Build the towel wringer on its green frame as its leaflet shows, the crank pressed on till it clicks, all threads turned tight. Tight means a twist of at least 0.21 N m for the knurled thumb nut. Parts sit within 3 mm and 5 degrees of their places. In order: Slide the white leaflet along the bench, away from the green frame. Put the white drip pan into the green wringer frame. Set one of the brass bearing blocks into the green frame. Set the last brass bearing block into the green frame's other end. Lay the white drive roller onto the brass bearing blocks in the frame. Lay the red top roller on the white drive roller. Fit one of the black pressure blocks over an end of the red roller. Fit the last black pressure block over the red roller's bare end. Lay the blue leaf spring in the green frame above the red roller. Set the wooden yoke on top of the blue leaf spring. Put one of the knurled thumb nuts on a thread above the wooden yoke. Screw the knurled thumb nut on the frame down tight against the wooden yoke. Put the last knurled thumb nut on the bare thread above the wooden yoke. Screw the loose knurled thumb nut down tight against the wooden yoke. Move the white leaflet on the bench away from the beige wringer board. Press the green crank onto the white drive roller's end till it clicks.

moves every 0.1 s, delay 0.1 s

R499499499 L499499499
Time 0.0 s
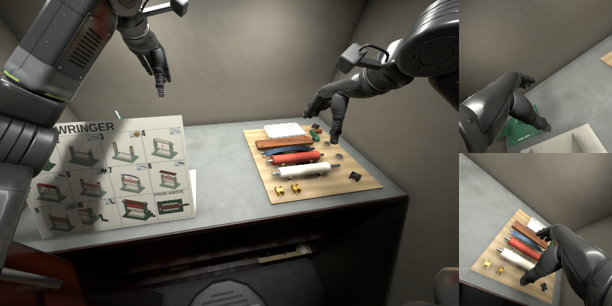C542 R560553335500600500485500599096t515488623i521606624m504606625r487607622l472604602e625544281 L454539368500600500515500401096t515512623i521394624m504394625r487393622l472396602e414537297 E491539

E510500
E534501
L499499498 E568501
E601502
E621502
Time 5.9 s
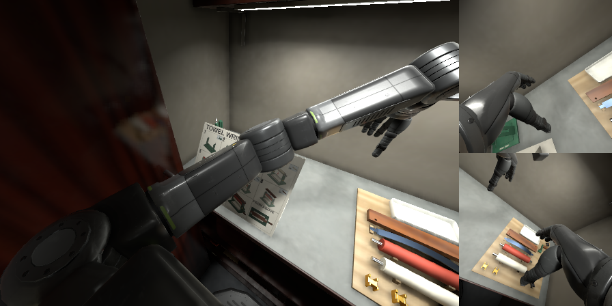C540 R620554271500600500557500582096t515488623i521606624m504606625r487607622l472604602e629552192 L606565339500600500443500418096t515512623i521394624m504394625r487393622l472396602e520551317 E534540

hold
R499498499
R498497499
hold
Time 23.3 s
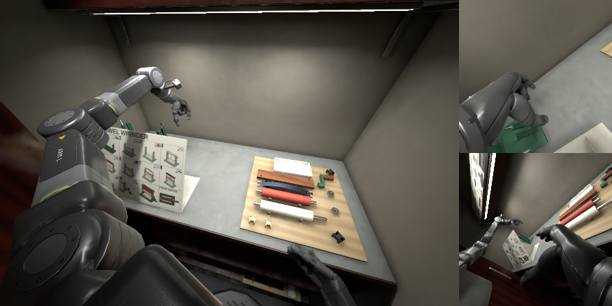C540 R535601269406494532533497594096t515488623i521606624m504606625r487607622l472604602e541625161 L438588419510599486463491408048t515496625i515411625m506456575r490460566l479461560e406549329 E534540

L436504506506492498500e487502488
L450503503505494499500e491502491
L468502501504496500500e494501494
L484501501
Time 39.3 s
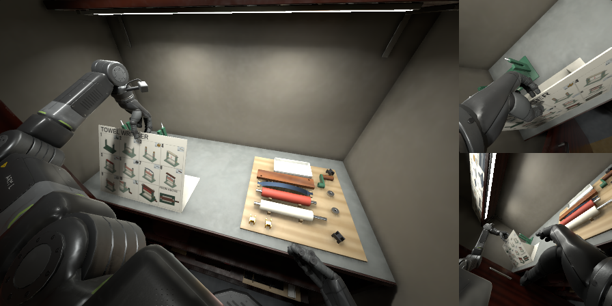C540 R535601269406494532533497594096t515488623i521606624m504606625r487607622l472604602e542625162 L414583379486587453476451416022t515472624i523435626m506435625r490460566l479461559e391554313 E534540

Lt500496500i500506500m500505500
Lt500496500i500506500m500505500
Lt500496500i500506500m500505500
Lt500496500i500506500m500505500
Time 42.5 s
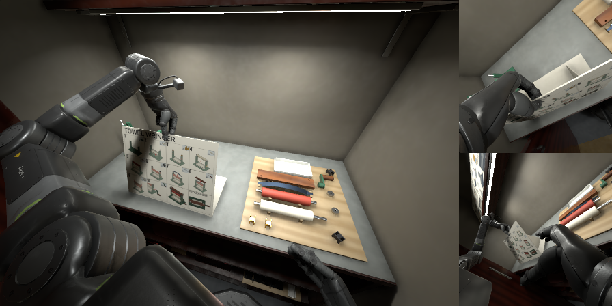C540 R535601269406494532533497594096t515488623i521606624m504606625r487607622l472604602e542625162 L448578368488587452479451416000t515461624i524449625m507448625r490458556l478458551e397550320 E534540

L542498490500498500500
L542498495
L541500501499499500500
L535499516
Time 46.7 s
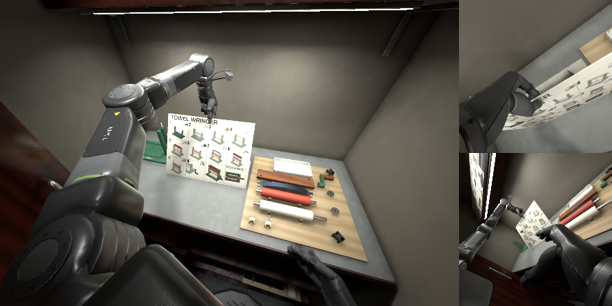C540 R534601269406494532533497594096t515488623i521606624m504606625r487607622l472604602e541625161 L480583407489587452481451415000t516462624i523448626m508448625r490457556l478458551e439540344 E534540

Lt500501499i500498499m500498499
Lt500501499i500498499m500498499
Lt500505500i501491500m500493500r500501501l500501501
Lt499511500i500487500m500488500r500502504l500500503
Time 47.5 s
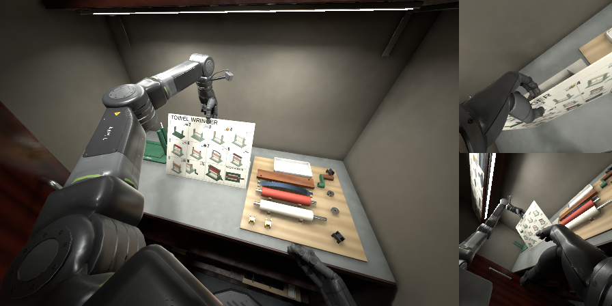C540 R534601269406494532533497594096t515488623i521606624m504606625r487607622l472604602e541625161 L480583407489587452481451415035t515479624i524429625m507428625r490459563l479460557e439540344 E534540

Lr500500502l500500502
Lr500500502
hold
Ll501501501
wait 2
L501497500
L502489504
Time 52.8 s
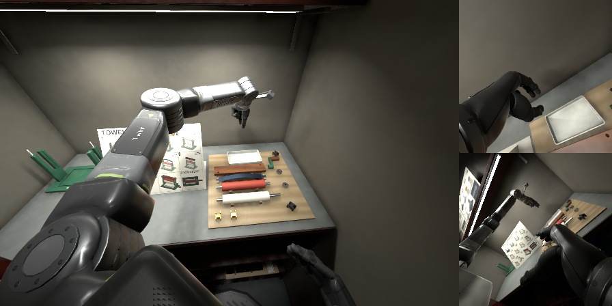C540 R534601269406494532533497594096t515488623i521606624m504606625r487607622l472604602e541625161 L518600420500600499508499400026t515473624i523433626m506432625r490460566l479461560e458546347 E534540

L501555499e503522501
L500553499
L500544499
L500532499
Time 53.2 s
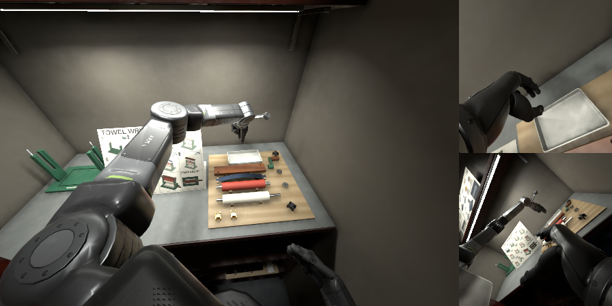C540 R534601269406494532533497594096t515488623i521606624m504606625r487607622l472604602e541625162 L518621420500600499508499400026t515473624i523433626m506432625r490460566l479461560e459554348 E534540

L501516499
hold
L501499500
hold
hold
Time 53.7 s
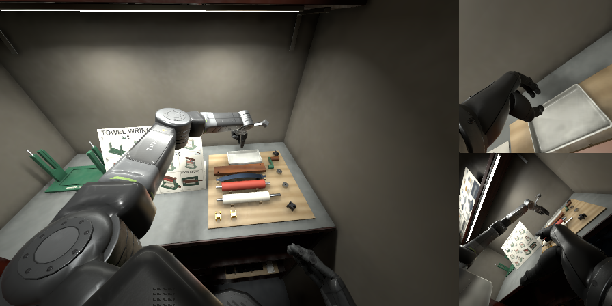C540 R534601269406494532533497594096t515488623i521606624m504606625r487607622l472604602e541625162 L518625420500600500508500400026t515473624i523433626m506432625r490460566l479461560e460557347 E534540

L499512499501498500500
L498523499
L498529499500498500500
L500523500
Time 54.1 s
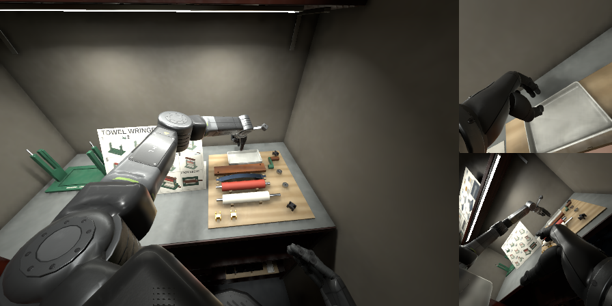C540 R534601269406494532533497594096t515488623i521606624m504606625r487607622l472604602e541625162 L517633420500600500510500401026t515473624i523433626m506432625r490460566l479461560e461561347 E534540

L500513500
L500505499
hold
hold
hold
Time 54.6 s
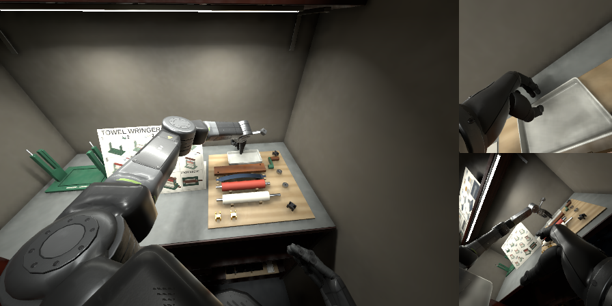C540 R534601269406494532533497594096t515488623i521606624m504606625r487607622l472604602e541625162 L517636420500600500511500401026t515473624i523433626m506432625r490460566l479461560e462563347 E534540

L501501499
L501503499
L501505499
L500504500
L501504499e503500500
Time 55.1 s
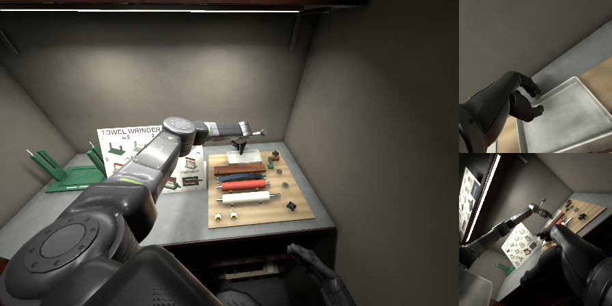C540 R534601269406494532533497594096t515488623i521606624m504606625r487607622l472604602e541625162 L517638420500600500511500401026t515473624i523433626m506432625r490460566l479461560e463564347 E534540

L501504499e504498500
L501504499e503500500
L500504500
L500504500
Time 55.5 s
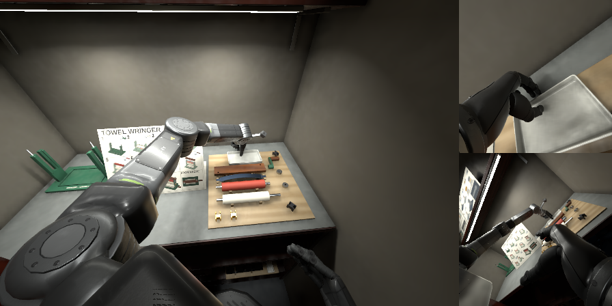C540 R534601269406494532533497594096t515488623i521606624m504606625r487607622l472604602e541625162 L518640420500600500511500401026t514473624i523433626m506432625r490460566l479461560e464564347 E534540

L500499499
Lt501501501
hold
hold
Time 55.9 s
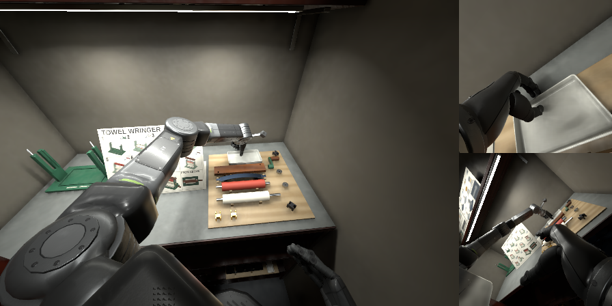C540 R534601269406494532533497594096t515488623i521606624m504606625r487607622l472604602e541625162 L518639420500600500511500401026t515474624i523433626m506432625r490460566l479461560e464564347 E534540

hold
hold
L500499500
hold
Lt500500499
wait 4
Lt500497501i500506500m500505500
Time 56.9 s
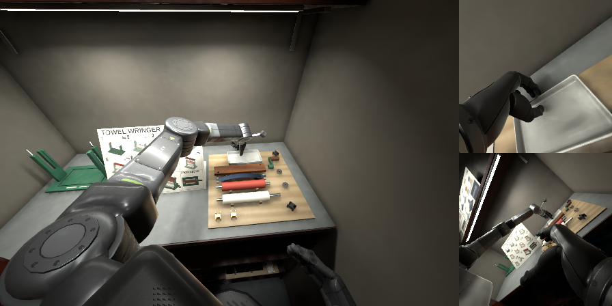C540 R534601269406494532533497594096t515488623i521606624m504606625r487607622l472604602e541625162 L517639420500600500511500401026t515474624i523433626m506432625r490460566l479461560e463564347 E534540

hold
Lt500496501i500506500m500506500
Lt500495500i500506500m500506500
Lt500494500i500506500m500505500
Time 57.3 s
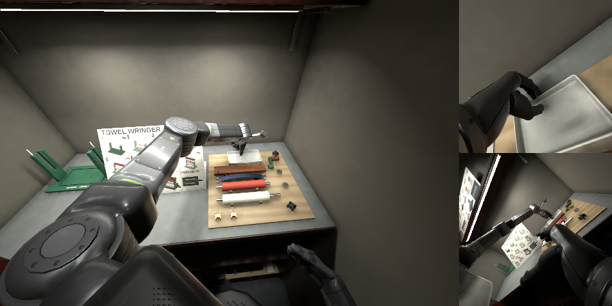C540 R534601269406494532533497594096t515488623i521606624m504606625r487607622l472604602e541625162 L517639420500600500511500401015t515470625i524440626m506439626r490460566l479461560e463564347 E534540

Lt500494500i500507500m500506500
Lt500494500i500507500m500506500
Lt500494499i500504499m500506499
Lt500494500i500501499m500505500
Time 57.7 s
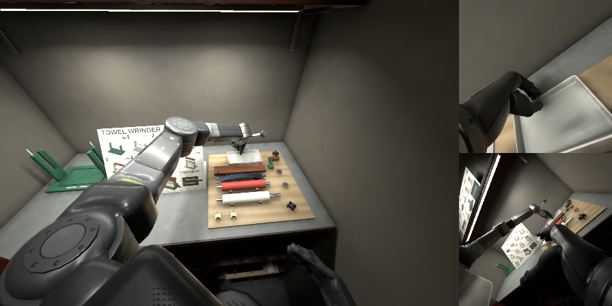C540 R534601269406494532533497594096t515488623i521606624m504606625r487607622l472604602e541625162 L517639420500600500511500401002t515463625i524447626m506446626r490460566l479461560e463564347 E534540

Lt500497499i500501499m500501499
Lt501483494i498511497m500507496r500500499l500500499
Lt504468484i495519493m499515491r500500497l500500497
Lt506459475i493524488m498520487l501500497
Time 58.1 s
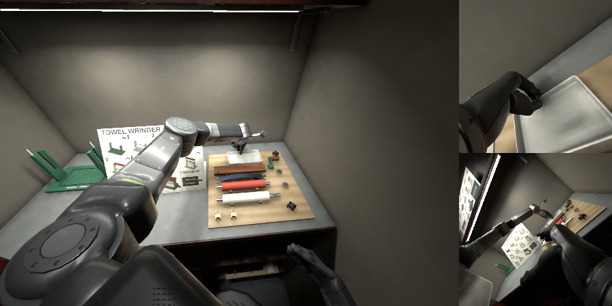C540 R534601269406494532533497594096t515488623i521606624m504606625r487607622l472604602e541625162 L517639420500600500511500401000t515461624i525448626m506448625r490460565l479461559e464564347 E534540

Lr500500497
Lt506458474i492523488m499520487r500500497l501499498
Ll500500498
L501493499t507459475r500500497l500500498
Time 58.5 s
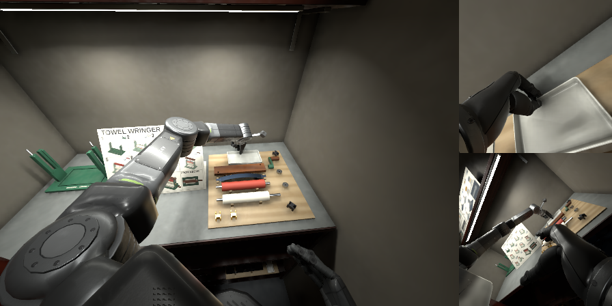C540 R534601269406494532533497594096t515488623i521606624m504606625r487607622l472604602e541625162 L517639420500600500511500401000t515460624i524449626m506448625r491460561l479460555e463564347 E534540

L501484499i493524488r499500497l500500498
L501474500
L500468500m498520488r500499497l500499498
L500468499
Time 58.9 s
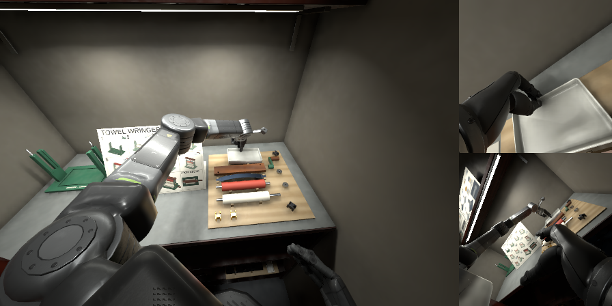C540 R534601269406494532533497594096t515488623i521606624m504606625r487607622l472604602e541625161 L518632420500600500511500401000t515460624i524449626m506449625r490460558l479460553e461560347 E534540

L500473499
L501483498r499499499l500499499
hold
hold
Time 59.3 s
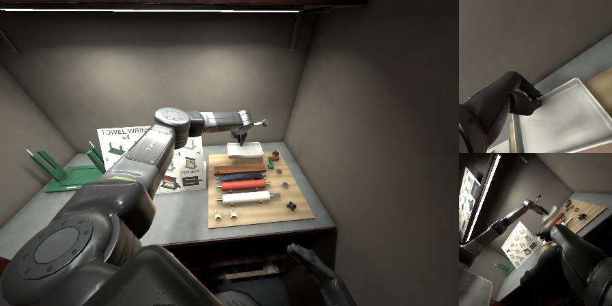C540 R534601269406494532533497594096t515488623i521606624m504606625r487607622l472604602e541625162 L517624420500600500511500401000t515460624i524449626m506449625r490458557l478459552e460557347 E534540

Lr500498499
hold
E502500
E519501
E548502
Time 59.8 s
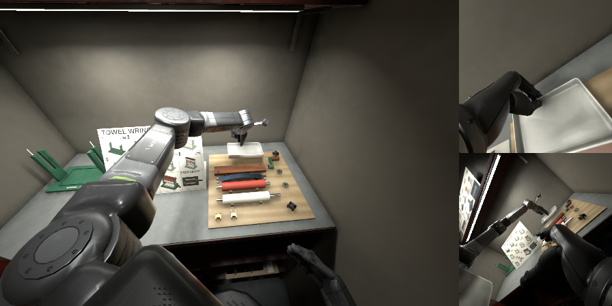C540 R535601269406494534534497594096t515488623i521606624m504606625r487607622l472604602e540625161 L520624420500600500509500400000t515460624i524449626m506449625r490457556l478458551e461557348 E535540

E580503
E598504
E595504
E570503
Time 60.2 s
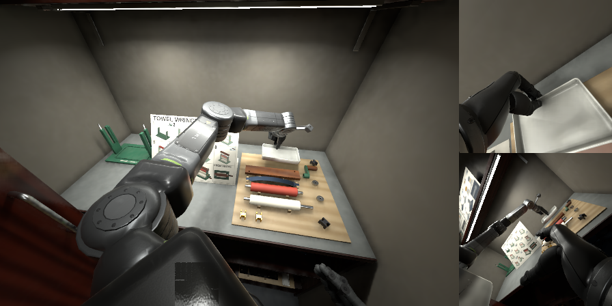C540 R546600255423494564564497577096t515488623i521606624m504606625r487607622l472604602e514625152 L583624402500600500475500403000t515460624i524449626m506449625r490457556l478458551e504556354 E555541

hold
hold
hold
hold
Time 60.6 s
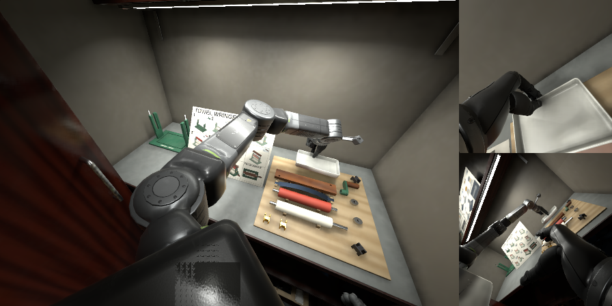C541 R549600248432494573574497567096t515488623i521606624m504606625r487607622l472604602e503625150 L606624389500600500462500407000t515460624i524449626m506449625r490457556l478458551e521556353 E563541

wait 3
B497503494
B489510480
B479519462
L496497500 B471528447
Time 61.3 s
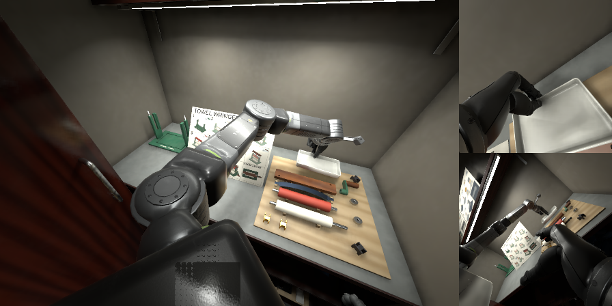C541 R548601248433493574574497567096t515488623i521606624m504606625r487607622l472604602e498625151 L605624389500600500462500408000t515460624i524449626m506449625r490457556l478458551e519556353 E563541

B466534436
B464537431
B464536432
B467533439
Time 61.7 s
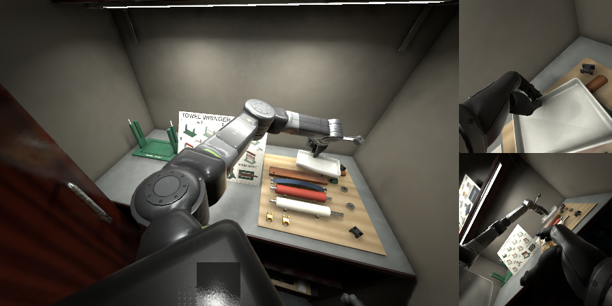C541 R549600248433494574574497567096t515488623i521606624m504606625r487607622l472604602e500625152 L606623389500600500462500407000t515460624i524449626m506449625r490457556l478458551e522556353 E563541

B474525452
B483517467
hold
hold
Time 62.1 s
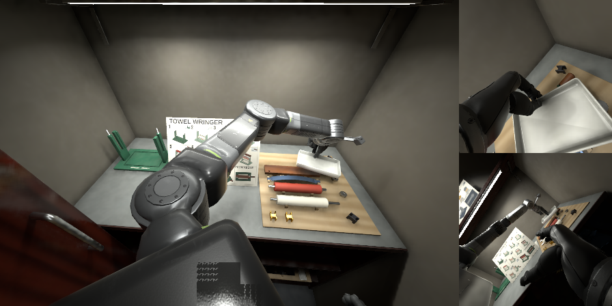C541 R550600248433494574574497567096t515488623i521606624m504606625r487607622l472604602e505625150 L607623389501600500462500408000t515460624i524449626m506449625r490457556l478458551e523556352 E563541

hold
hold
hold
hold
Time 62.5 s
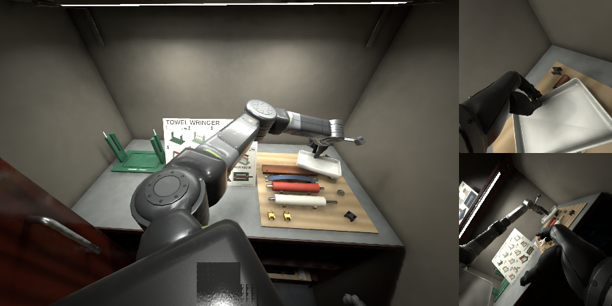C541 R549601248433494574574497567096t515488623i521606624m504606625r487607622l472604602e502625151 L606624389500600500462500408000t515460624i524449626m506449625r490457556l478458551e520556353 E563541

hold
hold
hold
L501483499
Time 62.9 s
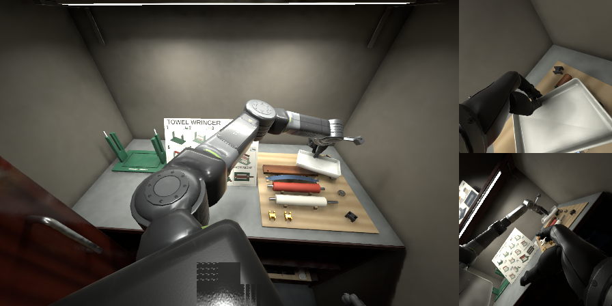C541 R549600248433494574574497567096t515488623i521606624m504606625r487607622l472604602e504625150 L606624389500600500462500408000t515460624i524449626m506449625r490457556l478458551e521556353 E563541

L500465499
L500448499
L499443499
L500439498e497473500
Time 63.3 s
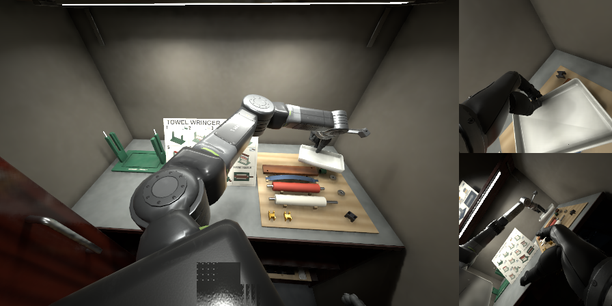C541 R549600248433494574574497567096t515488623i521606624m504606625r487607622l472604602e503625150 L606610389500600500462500407000t515460624i524449626m506449625r490457556l478458551e519549354 E563541

L500439499e498472498
L497439499e496473498
L491442500t508458474m498519488l500500499e492474499
L479445501500499500500
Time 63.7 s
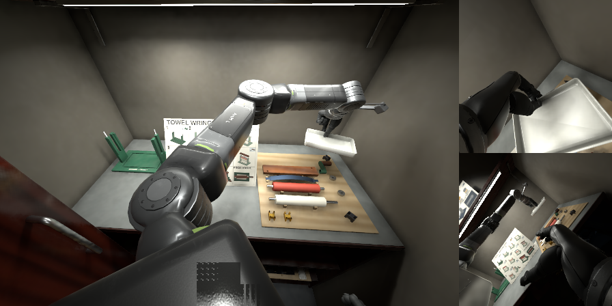C541 R549601248433494574574497567096t515488623i521606624m504606625r487607622l472604602e503625150 L605587389500600500462500408000t515460624i524449626m506449625r490457556l478458551e516539353 E563541

L467453502499498500500
L455463503499498500500
L448475505499498500500
L443487506499497501500
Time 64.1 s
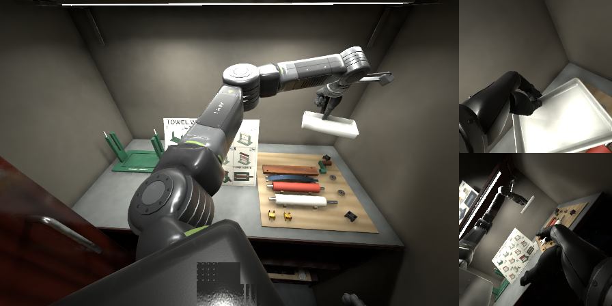C541 R549600248433494574574497567096t515488623i521606624m504606625r487607622l472604602e503625151 L592570391501600500464500407000t515460624i524449626m506449625r490457556l478458551e502533358 E563541

L441494505499497501500e445504511
L441499505499497501500e444507508
L441499505499497500500
L442499505499497500500
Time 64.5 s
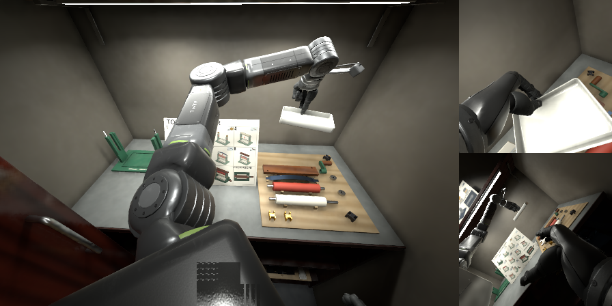C541 R549600248433494574574497567096t515488623i521606624m504606625r487607622l472604602e504625150 L569568393501600499468500405000t515460624i524449626m506449625r490457556l478458551e480536362 E563541

L442499505499497501500
L441500505499498501500
L442499505499498501500
L442499505499497501500
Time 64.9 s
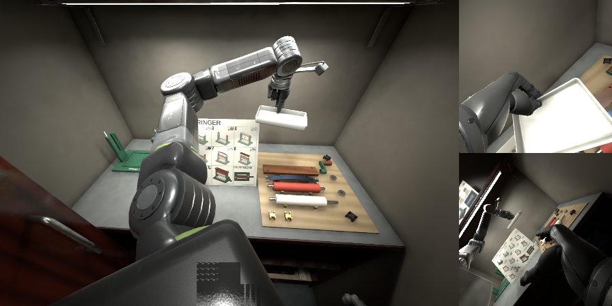C541 R549600248433494574574497567096t515488623i521606624m504606625r487607622l472604602e504625150 L545568396501600499471499404000t515460624i524449626m506449625r490457556l478458551e461544361 E563541

L443498505499497500500
L442500505499497500500
L442499506499497500500
L443499506498497501500
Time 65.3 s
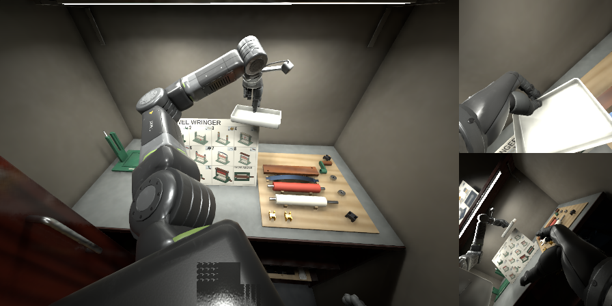C541 R549600248433494574574497567096t515488623i521606624m504606625r487607622l472604602e504625150 L522568398501600498475499403000t515460624i524449626m506449625r490457556l478458551e444553355 E563541

L443499506e471526482
L443499505499497501500e473529481
L443499505
L442499505499497501500
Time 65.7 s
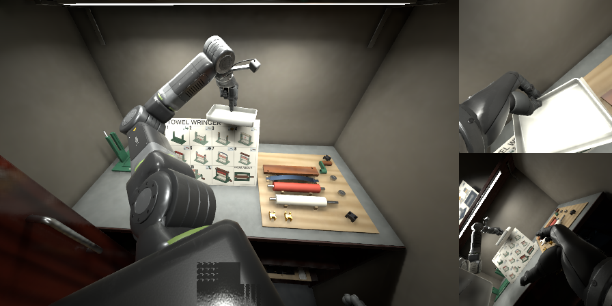C541 R549600248433494574574497567096t515488623i521606624m504606625r487607622l472604602e504625150 L499568401501600497479497402000t515460624i524449626m506449625r490457556l478458551e434564348 E563541

L442499506499497501500
L443499506499497500500
L443499505499497500500e478508478
L443498505499497501500e477500478
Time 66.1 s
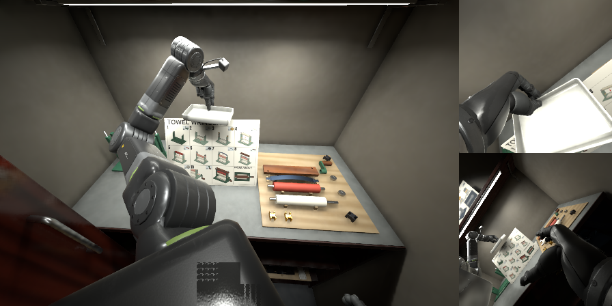C541 R549600248433494574574497567096t515488623i521606624m504606625r487607622l472604602e505625150 L475568403502600496482496402000t515460624i524449626m506449625r490457556l478458551e426570341 E563541

L442498505499497501500e479501478
L443498505499497500500e482499480
L443498506500497500500e484499481
L443498506500497501500
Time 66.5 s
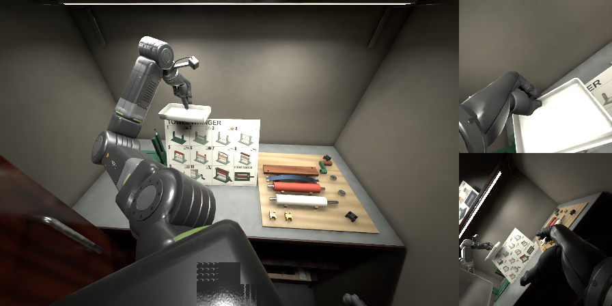C541 R550600248433494574574497567096t515488623i521606624m504606625r487607622l472604602e505625150 L452568406502600495486495401000t515460624i524449626m506449625r490457556l478458551e418569333 E563541

L443499506
L443499505499497501500
L443499505499497500500
L443498505499497500500
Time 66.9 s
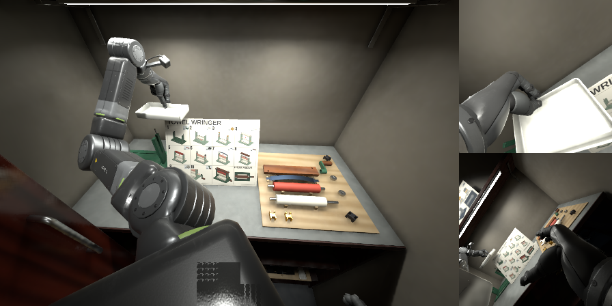C541 R550600248433494574574497567096t515488623i521606624m504606625r487607622l472604602e505625150 L428568408502600494490494401000t515460624i524449626m506449625r490457556l478458551e415568329 E563541

L443498505500497501500
L443500506500497501500
L443503505500497501500
L445510505499497501500
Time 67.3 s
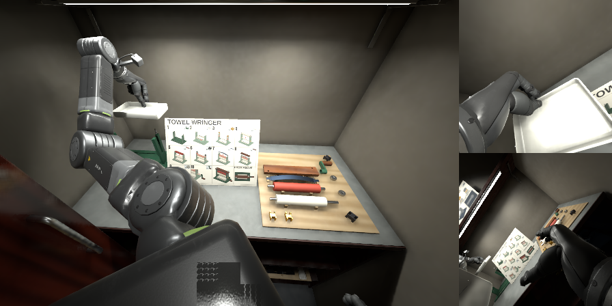C541 R550600248433494574574497567096t515488623i521606624m504606625r487607622l472604602e505625151 L405568411503600494493494400000t515460624i524449626m506449625r490457556l478458551e415562329 E563541

L450519505e505488506
L466533504500498501500e505505506
L482544502
L495543501
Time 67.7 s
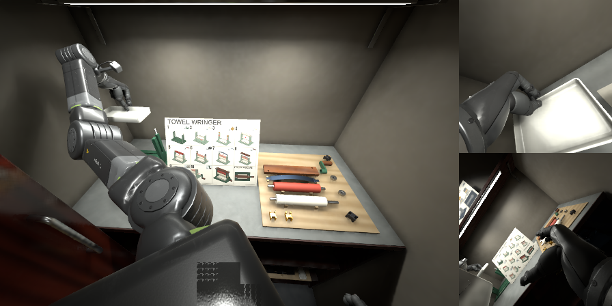C541 R550600248433494574574497567096t515488623i521606624m504606625r487607622l472604602e505625151 L387578413503600493496493400000t515460624i524449626m506449625r490457556l478458551e416563331 E563541

L500533500
L502516499
hold
L502499499
